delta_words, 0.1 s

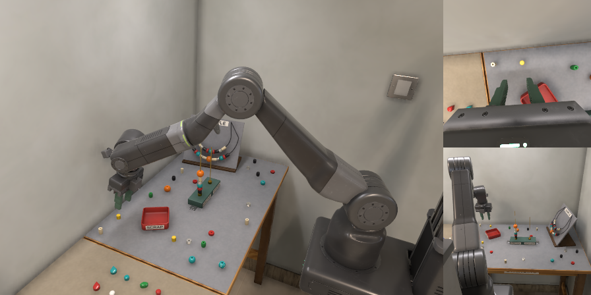R -282 648 826, -22 97 9, 40 0 92, 38. Base. Camera 748, 3 47 88, 100 -5 0

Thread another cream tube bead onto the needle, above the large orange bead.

R left 39 down 21 near 26 tipaway 1 tipleft 3 B500500500
